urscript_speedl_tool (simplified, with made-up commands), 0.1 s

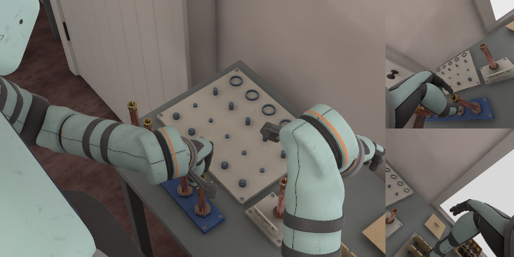R 190 730 487, 0 100 0, 80 0 60, 81, tips 13 -10 103, 18 89 104, 3 90 105. L -24 879 601, 1 100 -1, -41 -1 -91, 15, tips 12 -20 104, 13 -59 105, 5 -36 62. Base. Camera 998, -3 78 63, 100 4 0

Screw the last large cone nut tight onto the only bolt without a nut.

right: speedl(in_tool([-0.004, -0.001, 0.000, 0.00, 0.00, 0.00]), a=5)
right: rq_move(0)
right: set_thumb([0.000, 0.000, 0.000])
right: set_index([0.000, 0.000, 0.000])
right: set_middle([0.000, 0.000, 0.000])
left: speedl(in_tool([0.000, 0.001, -0.004, -0.02, -0.01, -0.23]), a=5)
left: rq_move(206)
left: set_thumb([0.000, 0.000, 0.000])
left: set_index([0.000, 0.000, 0.000])
left: set_middle([0.000, 0.000, 0.000])
set_base([0.000, 0.000, 0.00])
